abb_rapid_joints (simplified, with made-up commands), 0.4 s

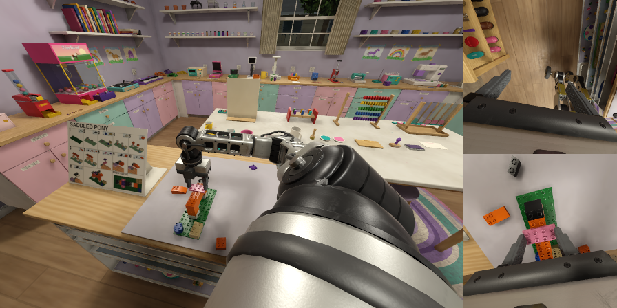R joints 34 60 -38 102 -114 96 99, 412 -352 117, 0 0 -100, -94 -34 0, 56. L joints -5 114 19 107 117 -94 23, 350 395 377, 0 0 -100, 0 -100 0, 110. Torso joints 433. Base. Head -58 36. Camera 85 -74 562, 43 -69 -59, -85 -53 0
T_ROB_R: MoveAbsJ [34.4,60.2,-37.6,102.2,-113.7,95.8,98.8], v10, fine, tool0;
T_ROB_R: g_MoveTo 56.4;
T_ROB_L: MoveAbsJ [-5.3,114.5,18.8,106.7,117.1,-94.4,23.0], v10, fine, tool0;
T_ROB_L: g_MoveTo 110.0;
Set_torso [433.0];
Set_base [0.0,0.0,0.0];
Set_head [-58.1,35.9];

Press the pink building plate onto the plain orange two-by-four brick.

T_ROB_R: MoveAbsJ [34.5,60.4,-37.6,102.7,-113.5,95.9,99.1], v10, fine, tool0;
T_ROB_R: g_MoveTo 70.3;
T_ROB_L: MoveAbsJ [-5.3,114.6,18.9,106.6,117.2,-94.5,23.0], v10, fine, tool0;
Set_head [-58.0,35.9];
